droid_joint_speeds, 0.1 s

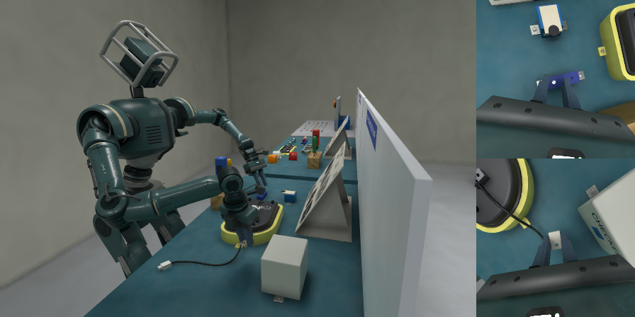R joints 47 35 -43 85 -117 91 -34, 533 -206 79, 10 24 -97, 92 -39 0, 21. L joints 57 81 -84 118 -121 40 24, 426 324 60, 46 -20 -87, -41 -91 0, 25. Torso joints 416. Base. Camera 804 -916 524, -36 90 -25, 93 36 -4

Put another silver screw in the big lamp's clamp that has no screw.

[0.06, -0.20, 0.05, -0.19, 0.03, 0.17, -0.72, 0.84, -0.01, -0.01, -0.01, -0.01, -0.02, -0.02, 0.01, 0.77, 0.007, 0.000, 0.000, 0.00]
